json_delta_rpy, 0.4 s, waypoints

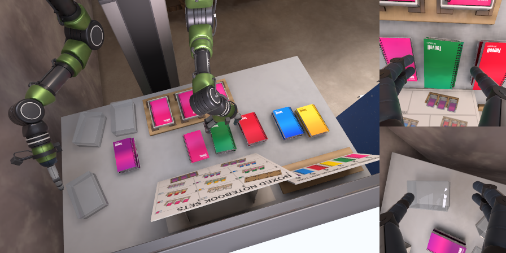R 468 -421 160, 30 -29 -91, -91 -37 -19, 102, tips 0 -60 146, 12 59 147, -12 59 146. L 439 202 87, -1 0 -100, 7 100 0, 98, tips 0 58 146, 12 -57 147, -12 -57 147. Base. Camera 755 26 881, -40 6 -91, 27 96 -6

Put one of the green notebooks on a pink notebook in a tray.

{"right": {"position": {"x": 0.0, "y": 0.0, "z": -0.1}, "thumb": {"thumb_x": 0.0, "thumb_y": -0.2, "thumb_z": 0.0}, "index": {"index_x": 0.0, "index_y": 0.3, "index_z": 0.0}, "middle": {"middle_x": 0.0, "middle_y": 0.4, "middle_z": 0.1}}, "left": {"position": {"x": 15.7, "y": -1.7, "z": -23.0}, "rotation": {"roll": 0.5, "pitch": -0.6, "yaw": -0.5}, "grip": 0.78, "thumb": {"thumb_x": 0.0, "thumb_y": 0.3, "thumb_z": 0.0}, "index": {"index_x": 0.0, "index_y": -0.4, "index_z": -0.1}, "middle": {"middle_x": 0.0, "middle_y": -0.4, "middle_z": -0.1}}, "base": {"forward": 0.1, "left": -0.1, "turn_left": 0.0}}
